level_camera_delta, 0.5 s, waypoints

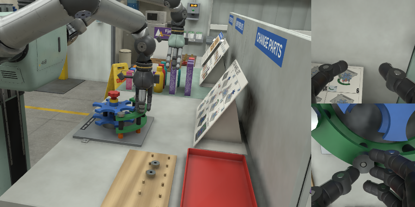R -27 380 1005, 0 100 0, 5 0 100, 11, tips 0 -14 143, 23 16 146, 0 15 146, -23 6 143. L 107 281 1348, 0 100 -1, 16 1 99, 41, tips 0 30 145, 23 -102 129, 0 -28 146, -23 -100 131. Base. Camera 495, 2 34 94, 100 -6 0

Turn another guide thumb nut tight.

R496500500499516501489t500516492i500489497m500490496r500500500 L499499500500500500501t500500500i500501500m500500500r500497497 B500500500
